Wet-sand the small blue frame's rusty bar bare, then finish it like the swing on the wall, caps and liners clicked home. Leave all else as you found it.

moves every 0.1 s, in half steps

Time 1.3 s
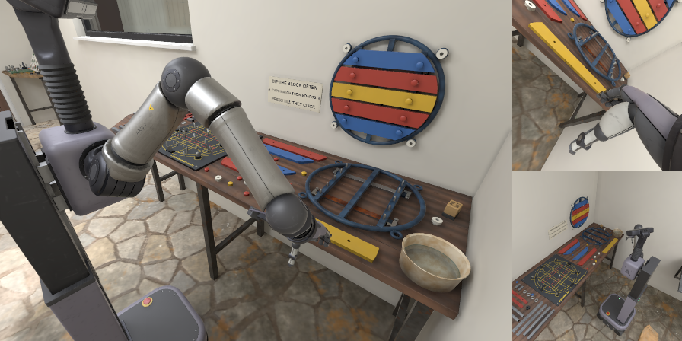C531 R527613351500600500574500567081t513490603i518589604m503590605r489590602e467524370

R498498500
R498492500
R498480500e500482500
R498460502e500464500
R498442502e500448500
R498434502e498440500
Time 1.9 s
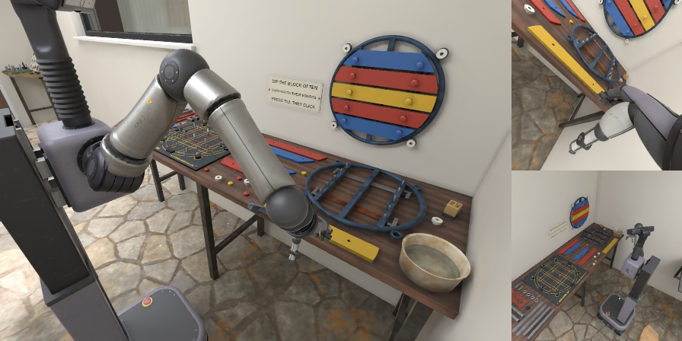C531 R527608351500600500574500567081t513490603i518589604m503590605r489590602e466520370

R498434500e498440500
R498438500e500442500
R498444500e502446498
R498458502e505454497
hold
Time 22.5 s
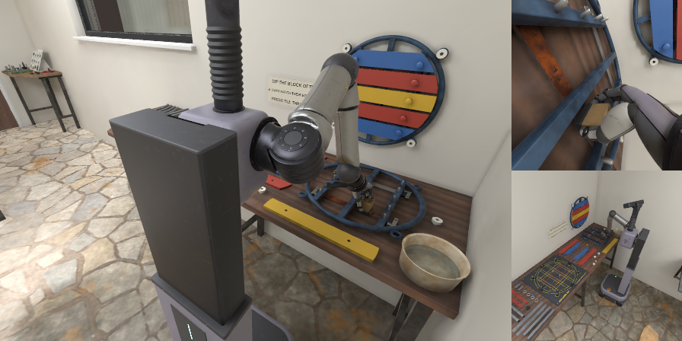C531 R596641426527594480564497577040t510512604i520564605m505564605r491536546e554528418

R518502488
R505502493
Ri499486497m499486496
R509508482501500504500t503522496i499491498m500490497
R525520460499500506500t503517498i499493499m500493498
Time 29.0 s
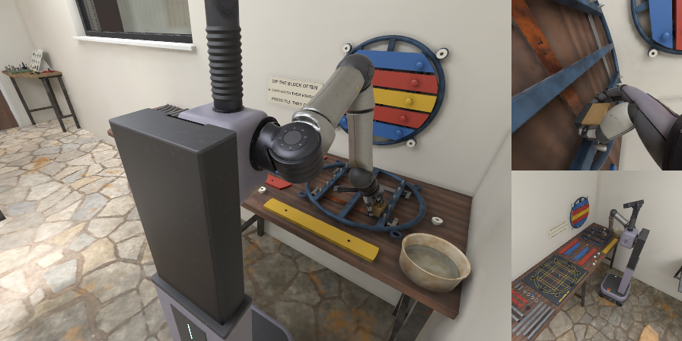C531 R601641420527595481563497577041t513512605i520565605m506565605r491536546e561528414

Rt501513498
Rt501520497i499491499m500492498r500500501
R506524487t502530492i499486497m500486496
R464524523t504543484i498479495m499480493
R408526571t504544483i498478495m499479493
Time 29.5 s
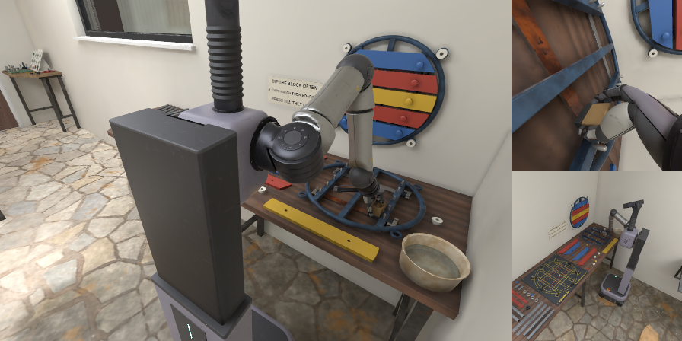C531 R601641420527594481564497577040t512512604i521565605m506564605r491536546e560528414

R415526564i497479495m499480493
R469526516t505540485i498481495m499481493
R540526457t504534489i498484496m499484495
R588526419t503526494i499488498m500488497
R539526462t502520497i499491499m500492498
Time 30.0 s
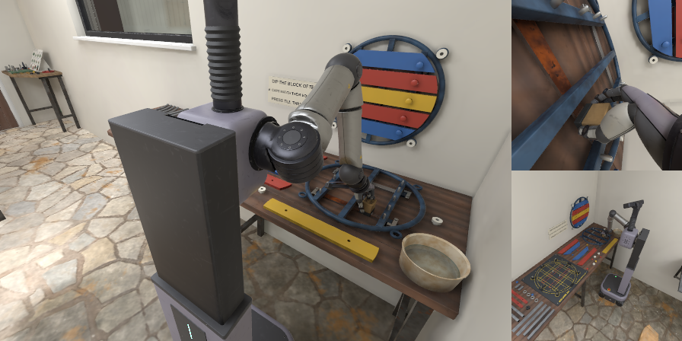C531 R596641425526595482564497577040t512512604i520565605m505564605r492536546e557528416

R445526540t501515498i499494499m500494499r500501500
R421526556t501512498i500495499m500495499
R462526522m500495499
R535526460t502519497i499491499m500492498r499499501
R584526422t503531492i499485497m500486496r499499502
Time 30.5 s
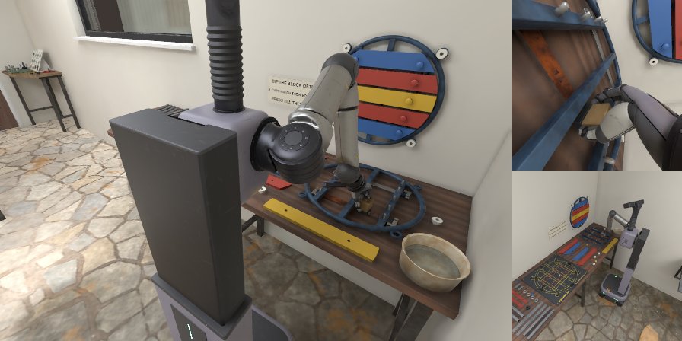C531 R594641425526595482564497577041t513511604i520565605m505565605r492536546e554528418

R537526462t504544483i498478494m499479492
R443526540t504544483r500501501
R420526557
R462526522t505541485i498480495m500481493
R535526460t504535489i498483497m500484495
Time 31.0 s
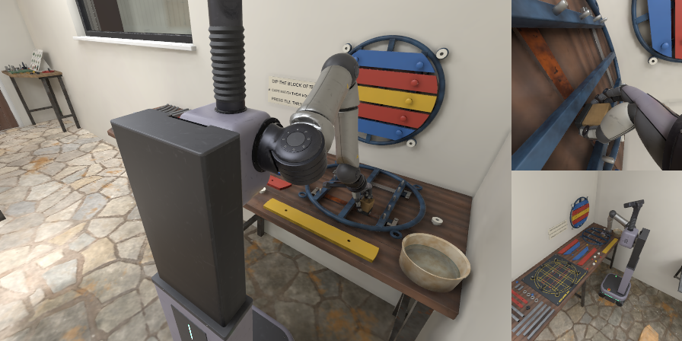C531 R594641426527595482565497576040t511512604i520565605m504564605r492536547e552528420

R584526422t503527494i499487498m500488497r499500500
R537526462t502521496i499491499m500491498
R445526540t501516498i499493499m500493499r500501500
R420526557t500513498i499495499m500495499
R462526522
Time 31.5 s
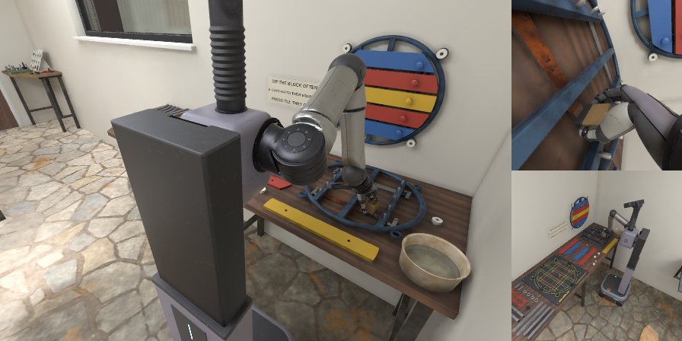C531 R595641425526595482564497576041t512511605i519565605m505565606r492536546e553528419

R533526461t502520497i500491499m500492498r499500501
R584526422t503531492i499485497m500486495
R539526462t504543484i498479495m500480493
R445526541t504544483i498478494m500480492
R420526557t504543484i498479495m499480493
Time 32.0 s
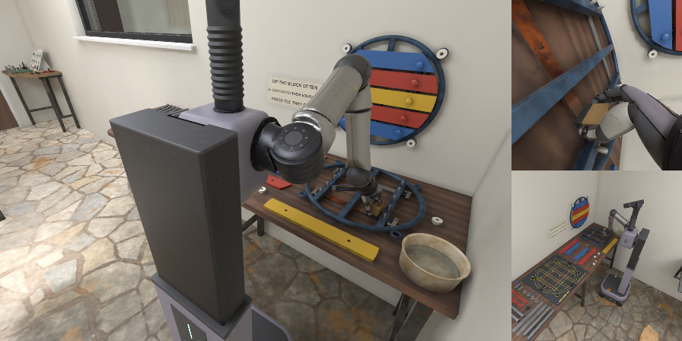C531 R600641421527595481564497576040t512512604i520564605m505564605r492536547e557528416

R462526522t505540485i499481495m499481493
R533526461t504535489i499484496m499484495
R584526422t503526494i499488498m500488497r499500500
R539526462t502520496i499491499m500491498
R445526540t501515497i499494499m500494498
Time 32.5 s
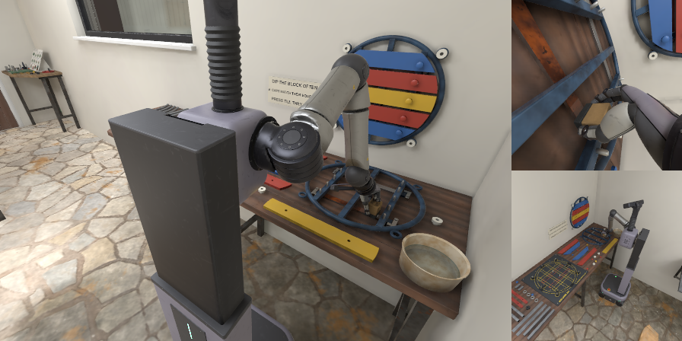C531 R600641421527595481564497577041t513512605i520565605m505564605r491536546e560528415

R420526557t500512498i500495499m500495499
R462526522t501514498
R533526461t502522497i499490499m500491498r500500501
R584526422t503534491i498484497m500484495
R539526462t504544483i498478494m499479492
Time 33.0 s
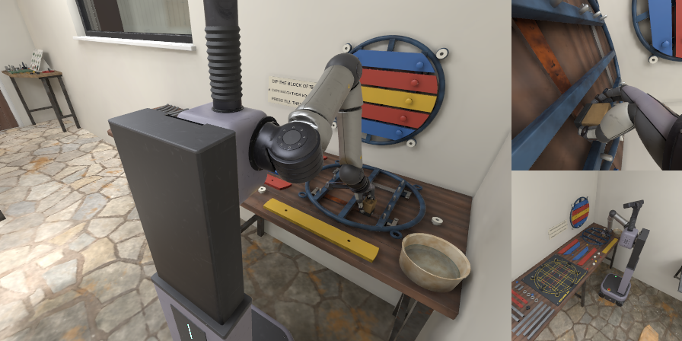C531 R597641423527595481564497577041t513512605i520565605m505564605r492536546e557528416

R445526541
R420526557t504542484i498479495m499481493
R462526522t504540486i498481496m500482494
R533526461t504533490i499484497m501485495r499501500
R584526422t503525494i500488498m501488497
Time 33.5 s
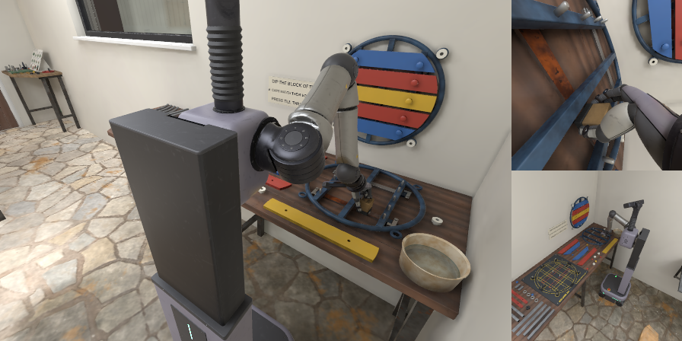C531 R594641425526595482564497577040t512512605i519565605m505565605r492536547e554528418

R564514440t502519497i500491499m500491498
R504498491t501515498i499493499m500494499
R466476523t500512498i499495499m500495499
R463448528t500511499m500495499r500500501
R480416512t501517497i500492499m500492498r500499501
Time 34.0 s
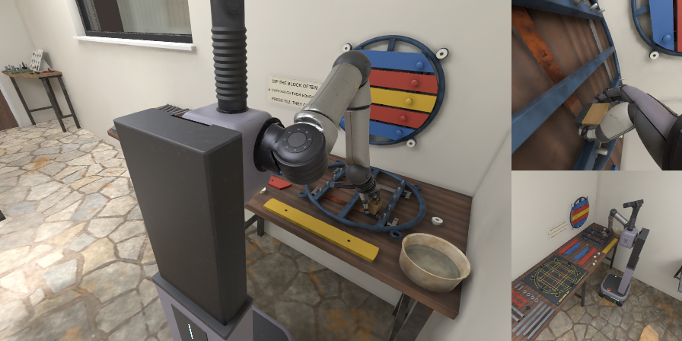C531 R599640422524595481564499577042t513512605i520566605m505565606r491537547e556524415

R497394495t502528493i499486498m499486496r500499501
R520400466t504541485i498479495m499480493
R542420437t505543483i498478494m499479492
R564450404t504541484
R579474374t504538486i498480495m500480493r500501499
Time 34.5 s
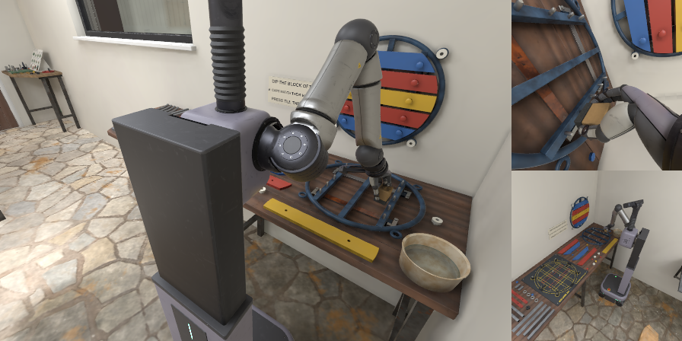C531 R603621415524595481564500577040t513513605i520565605m505565605r491536548e555509401

R574490351t503533490i498483497m500484495
R561496335t502525494i499488498m499488496
R537498326t501519496i499491498m499491497
R514500324t501514498i499493499m500493498
R497500343t501511499i499494500m500494499e516500387
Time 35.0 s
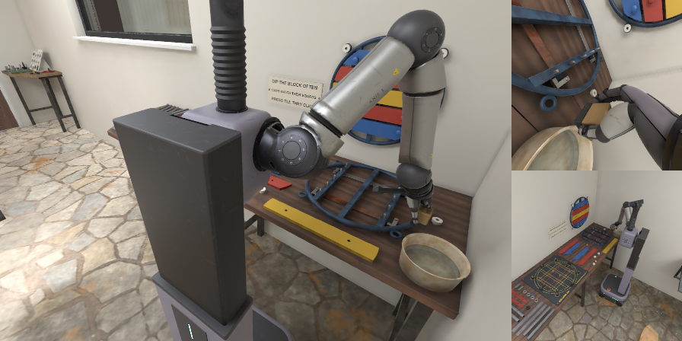C531 R615619383524595481564499577041t513512605i520566605m505566605r491537547e568507372

R491502371t501514498i500492499m500492498e508502437
R491500414498500500500t502522495i499489498m499489497r500499501e504504479
Rt503533490i499483496m499484495
Rt504542485i498479495m499480493
Rt504542484i498478495m500479493
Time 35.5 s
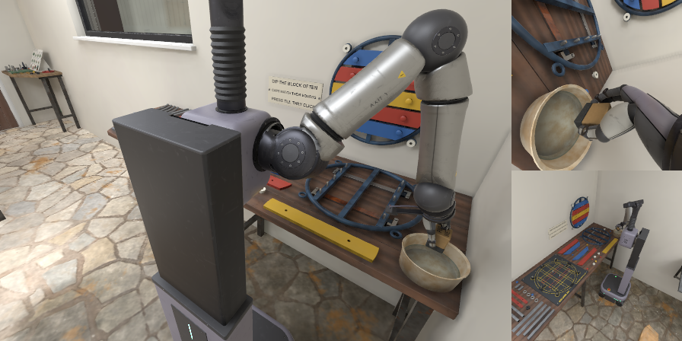C531 R613620366523595481564500577040t513513605i520565605m505565605r491536547e569507364

Rt504540485i498479495r500501500
Rt503536488i498482496m499482494r500501499
Rt502529492i498486497m499486496
R495524503t502521495i498490498m499490497
R487560507t501514498i499493499m500493498
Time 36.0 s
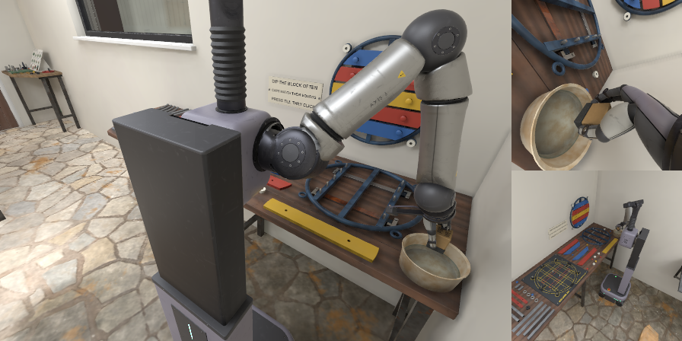C531 R613620366523595480564500577040t513512605i520566605m505565605r491537547e570507365

R487590507t501511499i500494500m500494499
R491600506t501512498i500493499
R495584503t501519497i499491499m500491498r500499501
R496558501t502529493i499486497m500486496
R496512501t504540486i498480495m499480493
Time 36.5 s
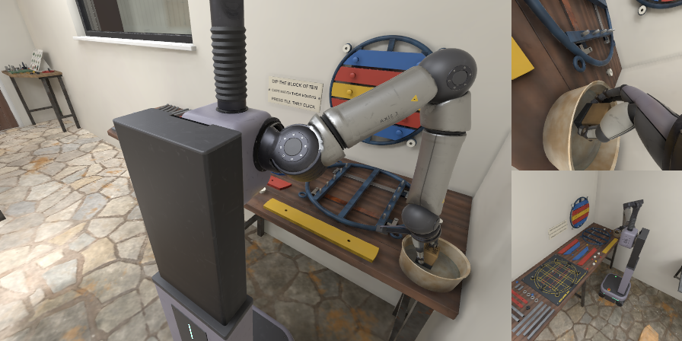C531 R612637367523595480564500577041t513512605i520565605m505565605r492536547e581521366

R496468501t504541484i498479494m499479492
R498432500t504540485i498480495m499481493
R498416500t503538487i498481496m500482494
R499418515t503533490i498483497m500484495r500501499
R501430535t502526494i499487498m500488497
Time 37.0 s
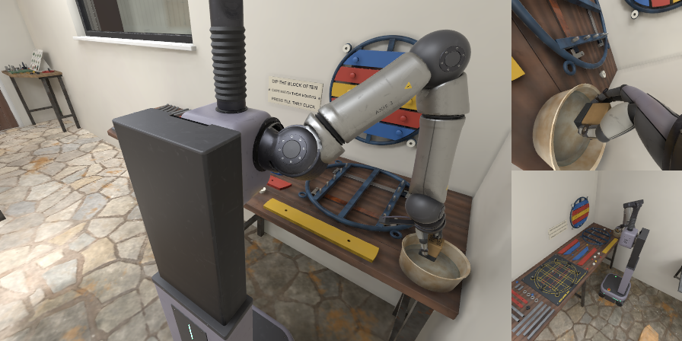C531 R612627367524595480564500577040t513513605i520565605m505565605r492536547e574512367

R505452575t501520496i499490499m500491498
R510472614t501515497i500493499m500493498
R503488650t500512498i499494499m500494498
R491496669t500511498i499494499
R464498676500502500500t501518497i499491499m499491498r500499501
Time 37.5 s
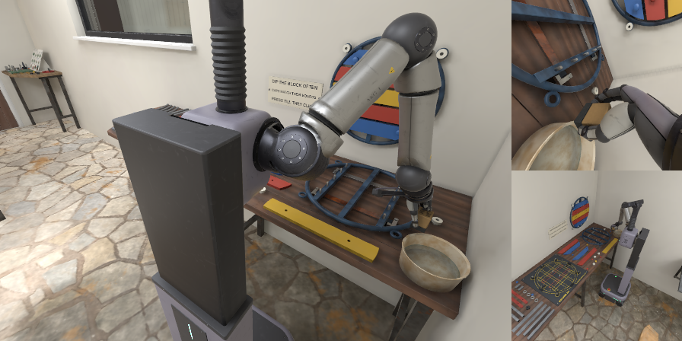C531 R613620388524595480564500577042t513512604i520566605m506566605r492537546e567508382

R438500671t502530492i499486497m499486496r500499502
R421512654t504542485i498479495m499480493
R418528630t505543483i498478494m499479492r500501500
R433554595t505542484
R456580558t504539485i498479495m500480493
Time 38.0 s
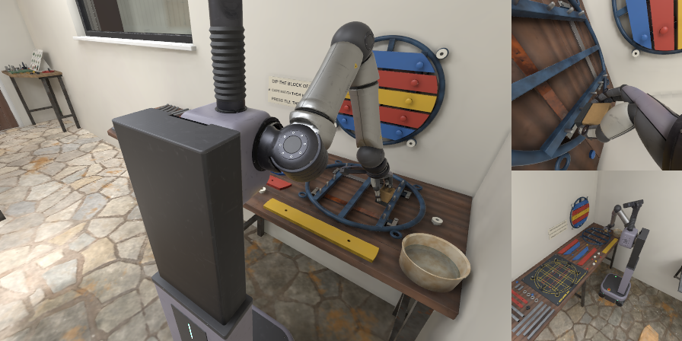C531 R601624418524595479565500576040t513513605i520565605m504565605r492536547e551512408

R477588529t503534489i498482496m500483495
R490580510t502527493i499487497m500487496r500500499
R496560503t502520496i499490499m500490498
R498540500t501515497i500492499m500492498
R498524498t501512498i500494499m500494499
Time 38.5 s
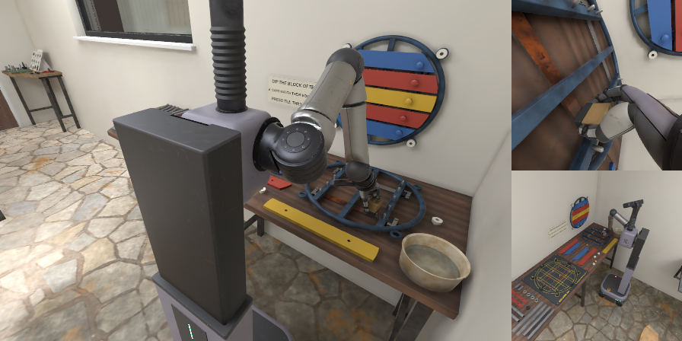C531 R598638421523595480565500576041t513512605i520566605m505566605r492537547e554525417

R498514500t500510499i500495499m500495499
Rt500505500i500498500m500498500
Rt500501500i500501500m500501500
Rt500499500i500502500m500502500
Rt500498500i500503500m500503500
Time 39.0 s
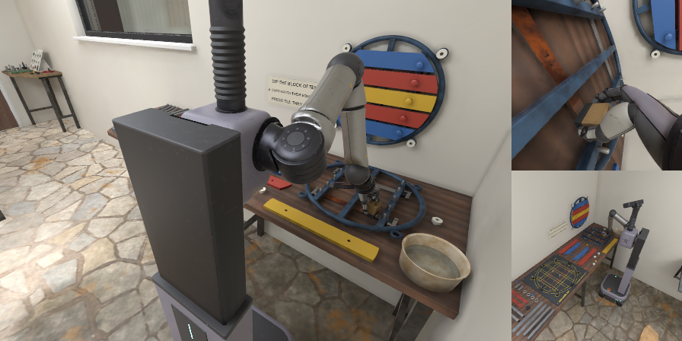C531 R598640421523595480565500576045t513510605i520567605m505567606r492537546e554527418

Rt500497500i500504500m500504500
Rt500492499i500508500m500507500r500500502
Rt500494500i500504500m500505500r500499504
Rt500497500r500498507
Rr500498505
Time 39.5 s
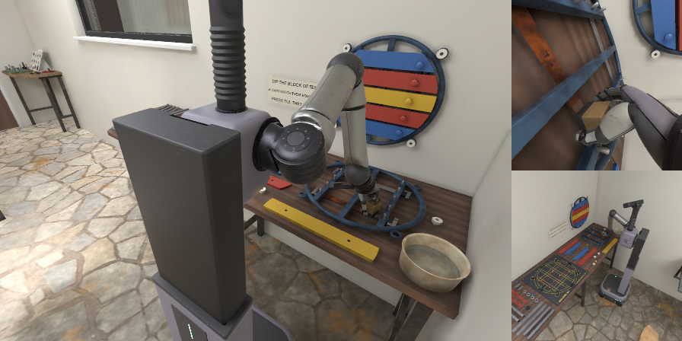C531 R598640421523595480565500576058t513503605i520574605m505574606r492535550e554527418

Rt500501500r500498506
R498496500t500501500r500499506
R498492498t500501500r500500506
R502490498
R505492495r500500499
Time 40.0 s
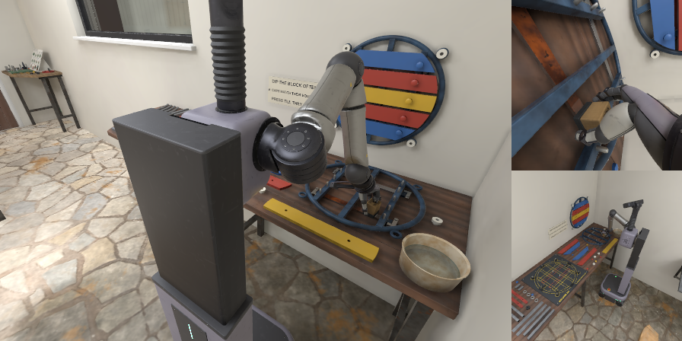C531 R598640421523595480565500576057t513504605i520574605m505574606r492534559e554526417

R507498495r500500497
R505506495t500502500i500498500m500498500r500500497
Rt500510500i500490500m500490500r500500498
Rt500512500i500488500m500488500
Rt500506500i499497500m500497499
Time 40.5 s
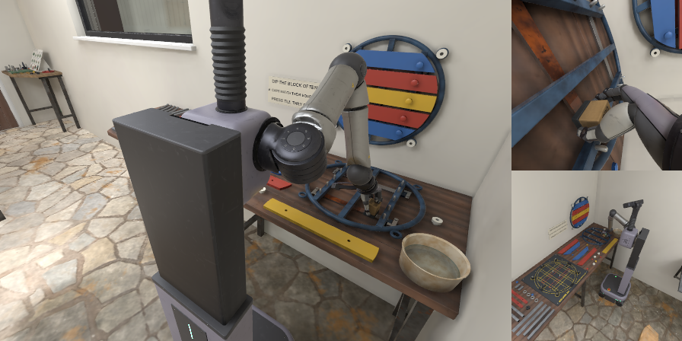C531 R599640420523595480565500576043t513511605i520566606m505566606r492534556e556527417

Rt501520496i499492498m500492497r500500498
Rt503535490i498484497m500485495r500500497
Rt504540485i498479495m499481493
R498502500m499481494r500500498
R498506500t504541484i498477494m499478493r500500498
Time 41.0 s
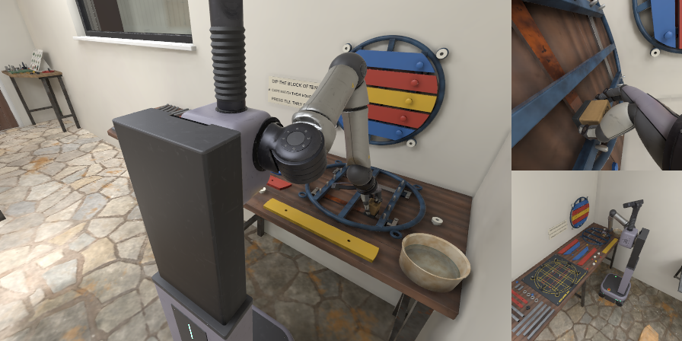C531 R599640420523595480565500576040t513514604i520566605m505566605r492534553e556527417

R496514499r500500498
R496522499t503539484m500479493r500500498
R495524497t503536487i499480496m500482495r500500498
Rt503532490i499483497m500485496
Rt502529492i499485497m500486496r500500498
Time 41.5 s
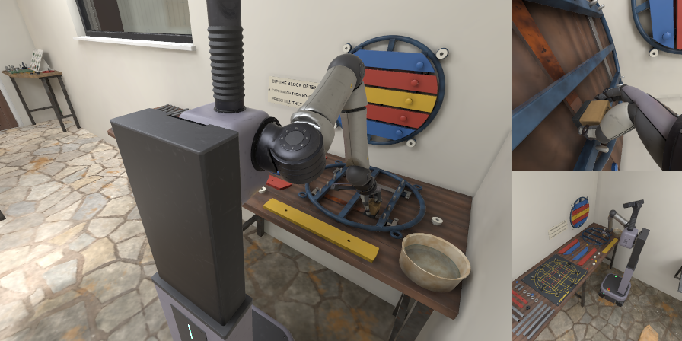C531 R599640421525595481565499576040t513513604i520565605m505565605r492535552e556528417

Rt502527494i499487498m500488497
Rt502525494
R495522497499500504500r499500498
R493522497t503529492i499486497m499486496
R462524526496498503500t504537488i498481496m499482495
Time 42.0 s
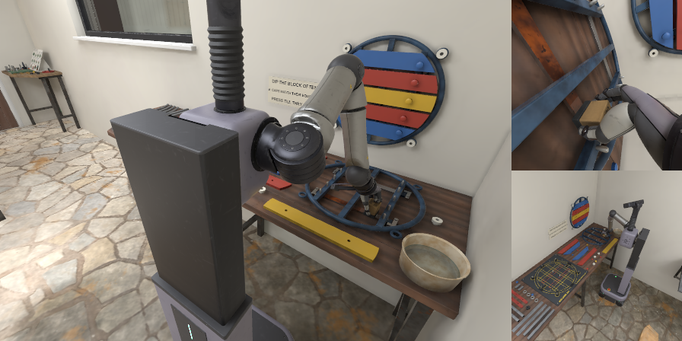C531 R599640421525595481565498576040t512512604i520565605m505565605r492535551e555528418

R421528563496496501500t504542484i498479494m499480493r500500498e436518545
R433530552r500500498e463514530
R487528507t506541485i499480495
R553528451t507539487i499481496m500482494r499500498
R593528416t507536489i499484497m500484495
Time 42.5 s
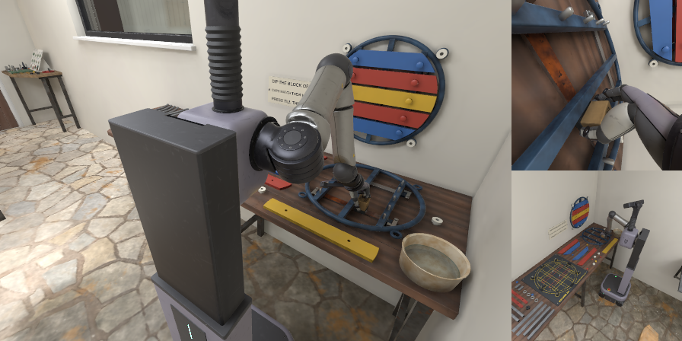C531 R594641426528594481564497577040t511512604i520564605m505565605r492535549e552528420

R541528461t504531491i498486497m500486496r500501498
R443528542t503528493i498487498m500488497
R420528559497500505500t503526494i498488498e447512541
R462528522t505527494
R535528460t506528494i499488498
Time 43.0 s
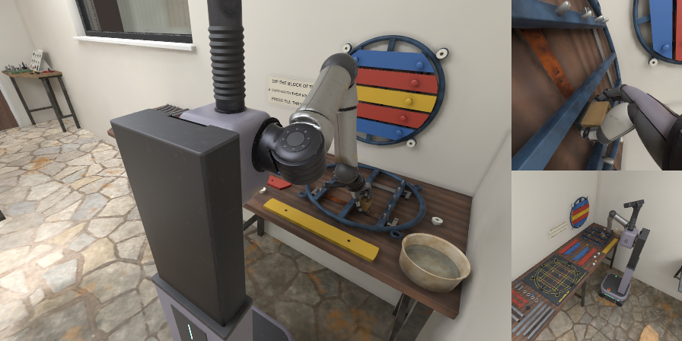C531 R593641426528594480564497577040t509511604i519564605m505565605r492537548e552528419

R584528422t506530492i499487497m499487496
R539528460t505534490i499485496m499485495
R445526540t504540486i499482495m499483494
R421528556t505542484i498480495m500481493
R462528522t506543484r499500499
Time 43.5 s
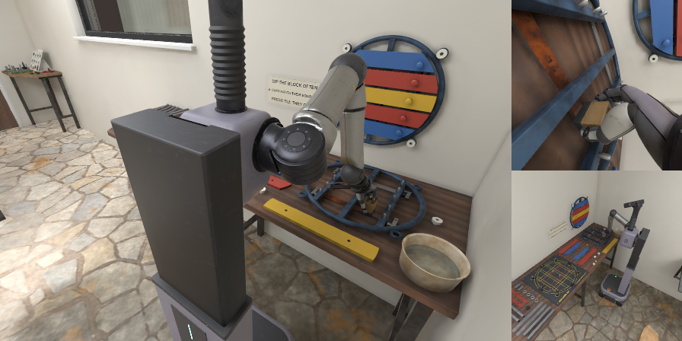C531 R595641425527594480564497577040t509512604i519564605m505564605r492537548e554527418

R533528461t507542485
R582528422t507540486i499482496m499482494
R539528460t505536489i499484497m499484495
R445528540t504532491i499486497m499487496
R421528556t503530493i499487498m500488497
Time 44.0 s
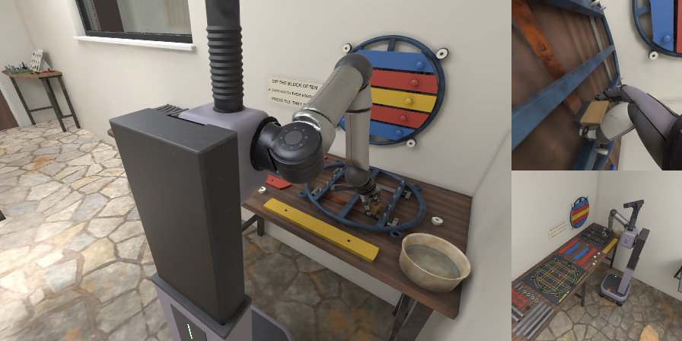C531 R599641422527594480564498577040t510512604i519564605m505564605r492537547e558528416

R463528522t504528494i499488498m500488497
R533528461t505527494m500489497
R582528422t505526494i500489498
R539528460t504529493i499487498m500488497
R445526540t504538488i499482496m500483495
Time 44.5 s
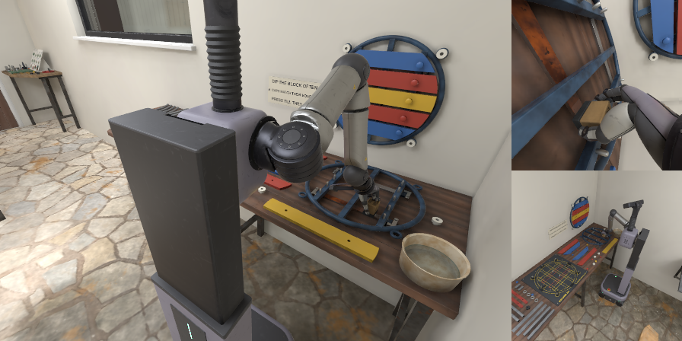C531 R600641421528594480563498577040t512511604i520564605m505564605r491536547e560528414

R421528556t505543484i498480494m500481493
R463528522
R535528460t507541485i499481495
R582528422t507540486i499482496m500482494
R539528460t506537488i499483496m499484495
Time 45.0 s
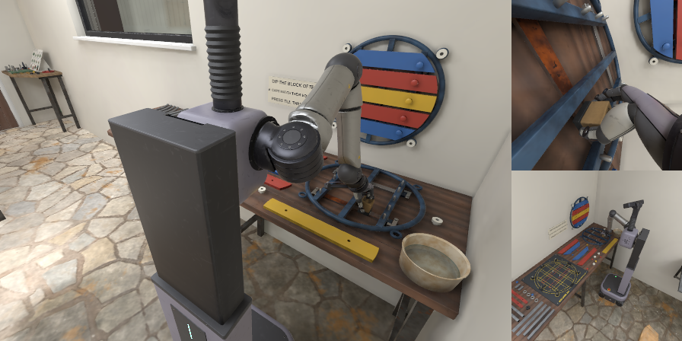C531 R597641423528594480563498577040t510512604i520564605m506564605r491536546e557528416

R445526540t505534490i498485497m499485496
R421528556t504531492i499487497m499487496
R462528524t505528494i499488498m500488497
R533528463t505527494m500488497
R582528422t505526494i499489498
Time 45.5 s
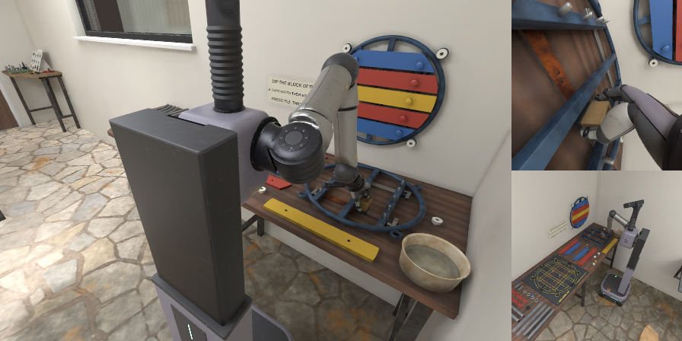C531 R594641426528594480563497577040t510511604i520564605m505565605r491536546e554528418

R539528460t504528494i499488498
R445526540t504535489i499484496m500484495
R421528556t505542485i498480495m499481493
R462528522t507542484i498480495
R533528463t507542485
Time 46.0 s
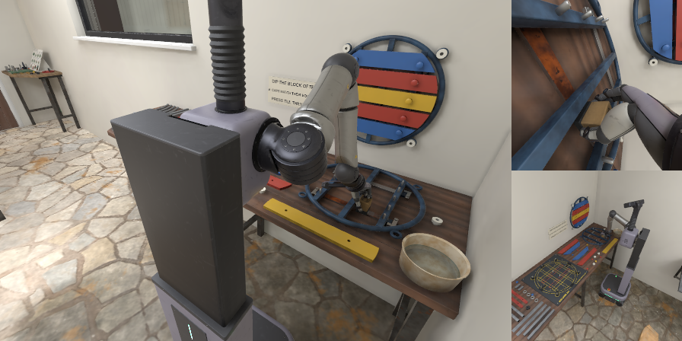C531 R593641426528594480564497577040t509512604i520564605m504565605r492537547e552528419

R584528422t507540486m500481494
R539528460t505538487i499482496m500483494e551516471
R447526539t504535489i499484496m500485495
R421528556t504532491i499486497m500486496
R462528522t505529493i499487498m500487497
